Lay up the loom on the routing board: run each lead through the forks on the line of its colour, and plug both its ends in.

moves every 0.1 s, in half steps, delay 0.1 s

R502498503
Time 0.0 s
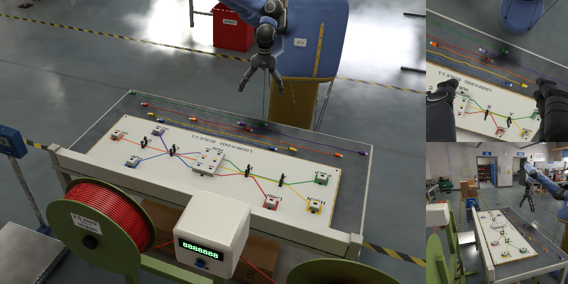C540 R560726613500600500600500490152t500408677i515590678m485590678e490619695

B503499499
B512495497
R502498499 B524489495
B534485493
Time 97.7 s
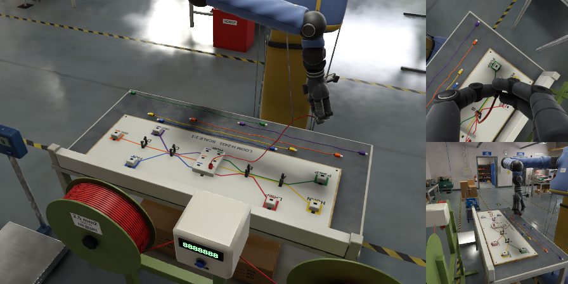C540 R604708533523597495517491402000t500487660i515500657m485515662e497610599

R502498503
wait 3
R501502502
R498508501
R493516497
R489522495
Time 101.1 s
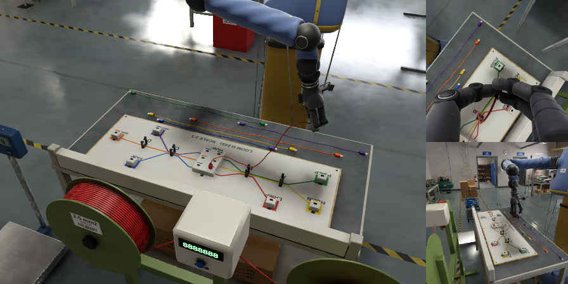C540 R601713531526596502516498401000t500487660i515500657m485515662e497614599

R488476449511500495500t500510495m500482489e539456482
R484478447509500496500t500512493i500497498m500481488e543476481
R486488453508500497500e543482481
R488494467504500499500t500509495i500499499m500483489e534480485
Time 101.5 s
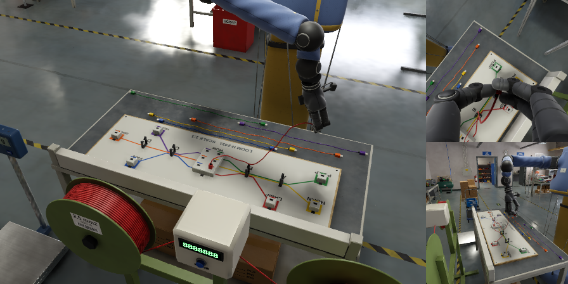C540 R599706520530595510516506402000t500487660i515500657m485515662e505605595

R493494480503500500500e529486489
R499492491e515490494
Re509500496
hold
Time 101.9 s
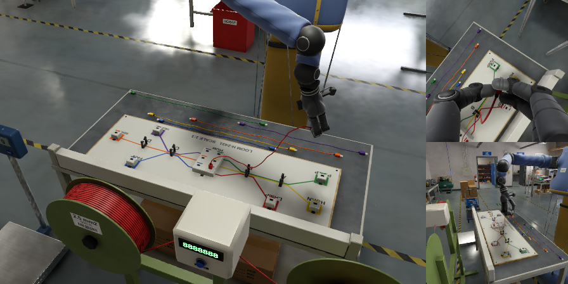C540 R597706515531594513517508402000t500487660i515500657m485515662e510601593

hold
hold
hold
hold
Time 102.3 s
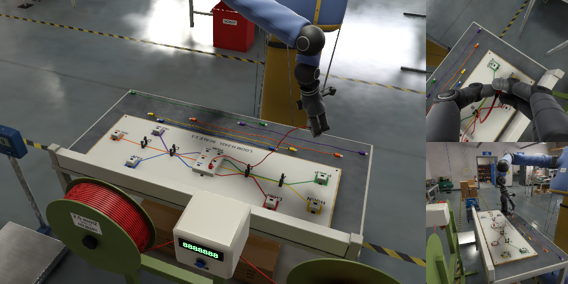C540 R597706515531594513517508402000t500487660i515500657m485515662e510601593

hold
hold
R504498509
R507500517
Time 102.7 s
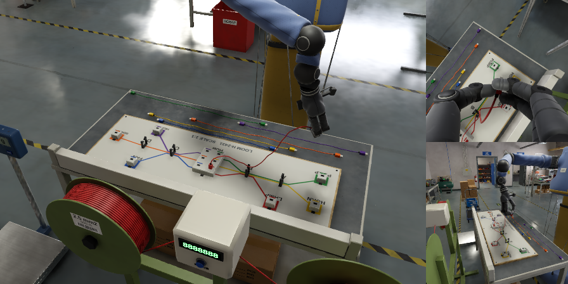C540 R597706515531594513517508402000t500487660i515500657m485515662e510601593

R512502526
R513504535
R515504541
R515504538500500497500e483510507
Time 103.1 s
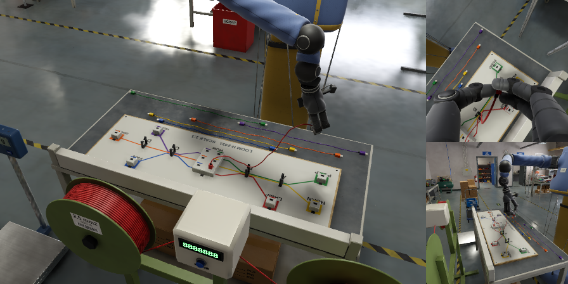C540 R599707521531594513517508402000t500487660i515500657m485515662e507602594

R514504529
R510502520
R505498511
hold
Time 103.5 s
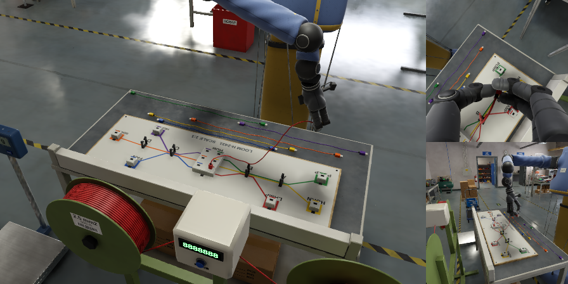C540 R601708526532594513517508402000t500487660i515500657m485515662e503604596

hold
hold
hold
hold
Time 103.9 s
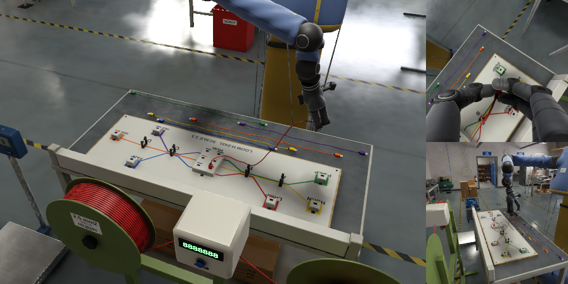C540 R601708526532594513517508402000t500487660i515500657m485515662e503604596

R501502502
R497508500
R492516496500502503500
R490524493
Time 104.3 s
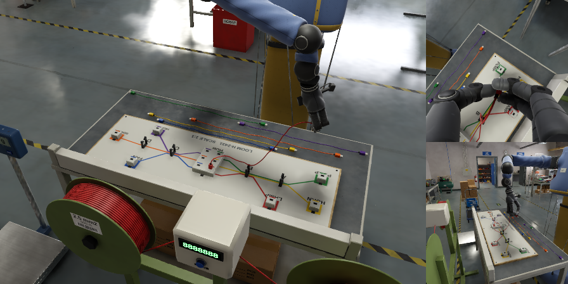C540 R600710526532594513517508402000t500487660i515500657m485515662e503604596

R489530495
R489532498
R491528509
R496526518
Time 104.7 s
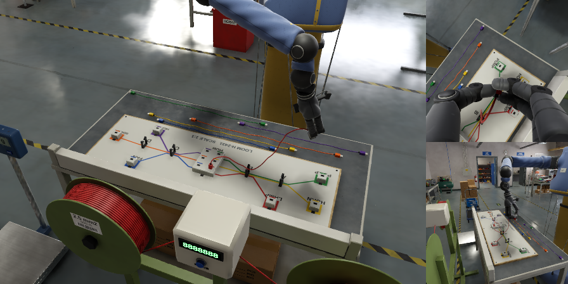C540 R597717525531594513516509402000t500487660i515500657m485515662e503608596

R498526521e492516503
R499528518e496516501
R498526511
R495524504
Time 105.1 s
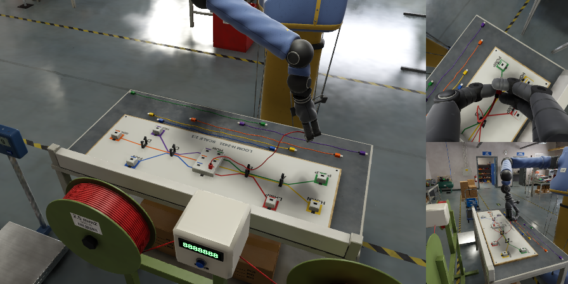C540 R596722528531594513516508402000t500487660i515500657m485515662e500611597

R494518499
R494512499
hold
R501498502
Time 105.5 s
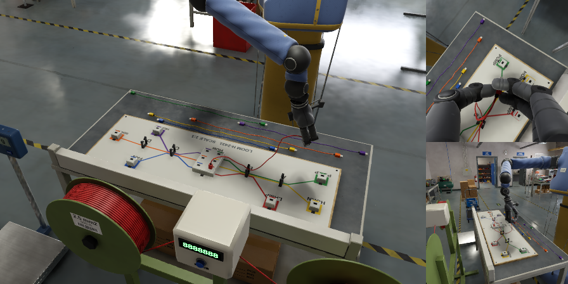C540 R594727528531594513516508402000t500487660i515500657m485515662e500614597

hold
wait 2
R506490501
R507482500
R512470499
